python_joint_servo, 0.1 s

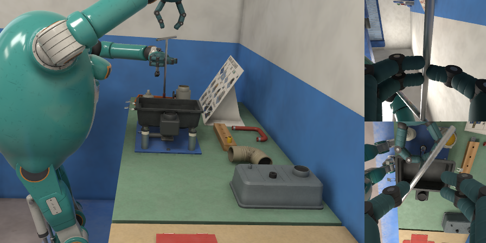R joints 130 17 -75 45 -65 108 -113, 445 89 444, 1 -1 -100, 99 -11 1, 40, tips 0 -29 145, 12 28 146, -12 28 146. L joints 47 63 -40 101 -19 50 3, 436 84 296, -2 -100 1, 100 -2 1, 1, tips 0 10 129, 12 -8 130, -12 -8 130. Torso joints 486. Base. Camera -34 -1387 572, 34 89 -32, 94 -33 7
right.servo_j([2.273, 0.295, -1.304, 0.792, -1.126, 1.889, -1.967])
right.gripper.move(0.040)
right.move_thumb(0.000, -0.029, 0.145)
right.move_index(0.012, 0.028, 0.146)
right.move_middle(-0.012, 0.028, 0.146)
left.servo_j([0.822, 1.096, -0.698, 1.766, -0.336, 0.881, 0.052])
left.gripper.move(0.001)
left.move_thumb(0.000, 0.010, 0.129)
left.move_index(0.012, -0.008, 0.130)
left.move_middle(-0.012, -0.008, 0.130)
torso.move(0.486)
base.move(0.000, 0.000, 0.000)

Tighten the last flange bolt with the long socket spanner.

right.servo_j([2.272, 0.295, -1.305, 0.791, -1.126, 1.889, -1.968])
left.servo_j([0.817, 1.091, -0.701, 1.761, -0.339, 0.884, 0.045])
left.gripper.move(0.000)
left.move_thumb(0.000, -0.010, 0.114)
left.move_index(0.012, 0.011, 0.116)
left.move_middle(-0.012, 0.010, 0.117)
